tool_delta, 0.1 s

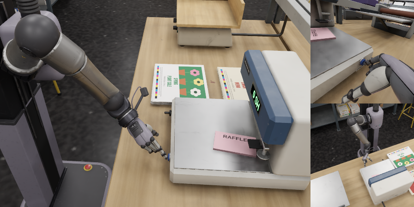R 20 643 616, 61 78 17, 28 -1 -96, 60, tips 13 -10 103, 11 88 104, 5 37 62, -9 34 55. Camera 683, 0 62 79, 100 0 0

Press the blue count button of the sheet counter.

R498499498500499499499t500500500i504501500m500500500
